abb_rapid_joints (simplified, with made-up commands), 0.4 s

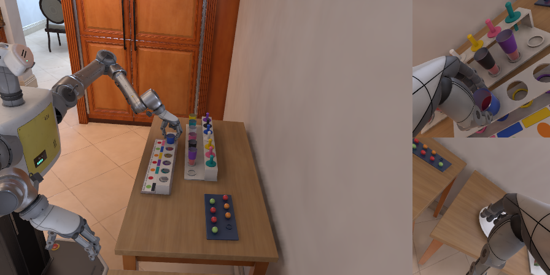R joints -15 89 38 130 -97 78 -143, 406 -387 226, 0 0 -100, 100 0 0, 104, tips 9 -10 133, 25 112 135, 7 113 135, -11 113 131. L joints 36 99 -57 131 44 -48 72, 537 433 92, 0 0 -100, -100 -7 0, 36, tips 14 -24 134, 26 -76 136, 7 -76 135, -11 -46 60. Torso joints 707. Base. Camera 728 -884 908, 0 86 -52, 99 6 10
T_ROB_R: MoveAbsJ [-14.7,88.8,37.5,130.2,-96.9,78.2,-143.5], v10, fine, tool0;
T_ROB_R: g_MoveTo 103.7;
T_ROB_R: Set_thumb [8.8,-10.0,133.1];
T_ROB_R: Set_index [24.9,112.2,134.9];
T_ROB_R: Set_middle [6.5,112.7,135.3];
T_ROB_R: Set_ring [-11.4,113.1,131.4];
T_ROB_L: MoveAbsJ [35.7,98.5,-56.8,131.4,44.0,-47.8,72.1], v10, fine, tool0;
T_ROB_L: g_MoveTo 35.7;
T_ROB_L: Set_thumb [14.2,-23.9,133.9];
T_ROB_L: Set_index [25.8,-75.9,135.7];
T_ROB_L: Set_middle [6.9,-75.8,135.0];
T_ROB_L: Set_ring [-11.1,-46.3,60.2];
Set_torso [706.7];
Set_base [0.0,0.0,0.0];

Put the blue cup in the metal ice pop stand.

T_ROB_L: MoveAbsJ [35.6,98.4,-56.8,131.4,43.8,-47.8,72.2], v10, fine, tool0;
T_ROB_L: g_MoveTo 37.9;
T_ROB_L: Set_thumb [14.2,-22.9,133.9];
T_ROB_L: Set_index [25.8,-77.0,135.7];
T_ROB_L: Set_middle [6.9,-76.9,135.1];
T_ROB_L: Set_ring [-11.0,-45.7,60.4];
Set_base [0.0,-0.1,0.0];
